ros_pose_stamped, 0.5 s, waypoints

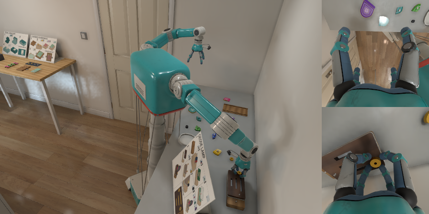R 235 -609 64, 0 0 -100, 93 -36 0, 30, tips 0 -21 123, 22 0 123, 0 22 123, -21 0 123. L 423 176 438, 0 0 -100, 0 -100 0, 126, tips 0 73 123, 73 0 123, 0 -73 123, -73 0 123. Base. Camera -541 -1082 1058, 38 73 -57, 89 -45 2
right_pose: {position: {x: 0.2346, y: -0.6095, z: 0.0641}, orientation: {x: -0.825, y: -0.564, z: 0.000, w: 0.001}}
right_gripper: {position: 0.0297}
right_thumb: {thumb_x: 0.0000, thumb_y: -0.0213, thumb_z: 0.1227}
right_index: {index_x: 0.0218, index_y: 0.0000, index_z: 0.1229}
right_middle: {middle_x: 0.0000, middle_y: 0.0218, middle_z: 0.1234}
right_ring: {ring_x: -0.0212, ring_y: 0.0000, ring_z: 0.1232}
left_pose: {position: {x: 0.4229, y: 0.1755, z: 0.4384}, orientation: {x: 1.000, y: -0.001, z: -0.001, w: 0.001}}
left_gripper: {position: 0.1261}
left_thumb: {thumb_x: 0.0000, thumb_y: 0.0727, thumb_z: 0.1231}
left_index: {index_x: 0.0728, index_y: 0.0000, index_z: 0.1231}
left_middle: {middle_x: 0.0000, middle_y: -0.0728, middle_z: 0.1231}
left_ring: {ring_x: -0.0728, ring_y: 0.0000, ring_z: 0.1231}
base: {forward: 0.0000, left: 0.0000, turn_left: 0.000}

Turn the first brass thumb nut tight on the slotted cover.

right_pose: {position: {x: 0.2357, y: -0.6096, z: 0.0642}, orientation: {x: -0.813, y: -0.582, z: 0.000, w: 0.001}}
right_gripper: {position: 0.0053}
right_thumb: {thumb_x: 0.0000, thumb_y: -0.0153, thumb_z: 0.1216}
right_index: {index_x: 0.0109, index_y: 0.0000, index_z: 0.1213}
right_middle: {middle_x: 0.0000, middle_y: 0.0113, middle_z: 0.1210}
right_ring: {ring_x: -0.0122, ring_y: 0.0000, ring_z: 0.1208}
left_pose: {position: {x: 0.4228, y: 0.1755, z: 0.4385}, orientation: {x: 1.000, y: -0.001, z: -0.001, w: 0.001}}
